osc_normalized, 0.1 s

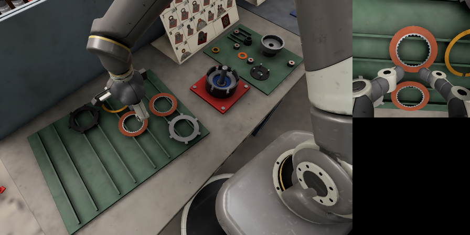R 520 164 84, -1 0 -100, 100 2 -1, 23, tips 0 -24 176, 30 125 157, 0 22 178, -30 123 159. Base. Camera 137 269 670, 41 -29 -86, -60 -80 -2

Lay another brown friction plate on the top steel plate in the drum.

[0.009, 0.040, -0.044, -0.006, -0.006, -0.014, 0.96, 0.000, 0.052, -0.019, 0.000, -0.035, 0.030, 0.000, -0.078, -0.031, 0.000, -0.021, 0.016, 0.000, 0.000, 0.000]
